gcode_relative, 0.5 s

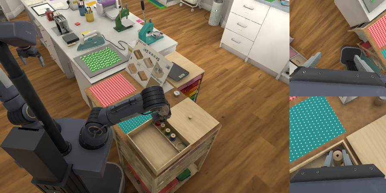R 313 -482 63, 40 14 -91, 34 -94 0, 28. L 461 353 330, 0 0 -100, 0 -100 0, 110. Base. Camera -479 -494 1156, 66 9 -74, 12 -99 0

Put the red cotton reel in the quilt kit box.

T1 G91 G1 X-0.6 Y-0.3 Z-12.6 A0.0 B0.0 C0.0 S0.0
